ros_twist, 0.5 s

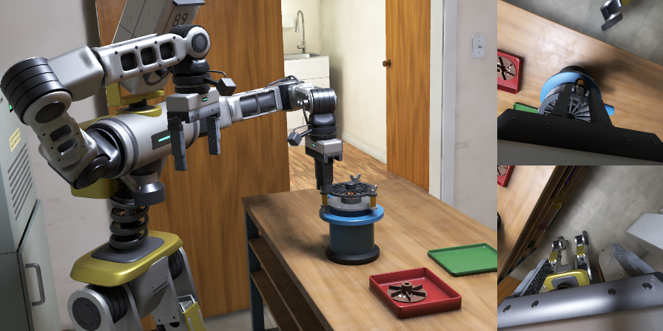R 296 -171 1224, 0 0 -100, 0 -100 0, 110. L 385 246 1049, 0 0 -100, -71 70 0, 30. Base. Camera 910 -1142 1497, -45 86 -25, 89 45 -6

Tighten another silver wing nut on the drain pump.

right_twist: {linear: {x: 0.000, y: 0.000, z: 0.000}, angular: {x: 0.00, y: 0.00, z: 0.00}}
right_gripper: {position: 0.110}
left_twist: {linear: {x: -0.001, y: 0.000, z: 0.027}, angular: {x: 0.00, y: 0.00, z: 0.00}}
left_gripper: {position: 0.030}
cmd_vel: {linear: {x: 0.000, y: 0.000}, angular: {z: 0.000}}
